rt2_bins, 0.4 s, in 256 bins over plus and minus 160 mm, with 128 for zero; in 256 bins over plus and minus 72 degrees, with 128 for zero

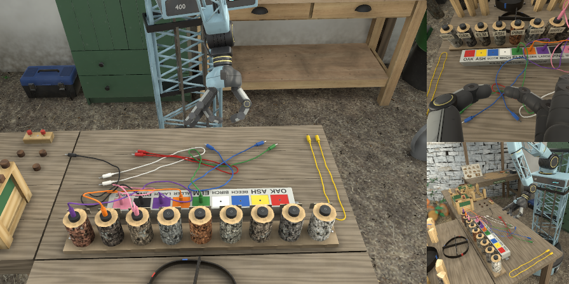R 560 -8 988, 66 -13 -74, -29 -95 -10, 22, tips 0 -24 158, 30 123 159, 0 22 160, -30 116 165. Camera 1418 -291 1751, -70 19 -69, 28 96 -1

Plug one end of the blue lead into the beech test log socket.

0 101 119 117 114 167 157 218 128 128 128 128 128 128 128 128 128 128 128 128
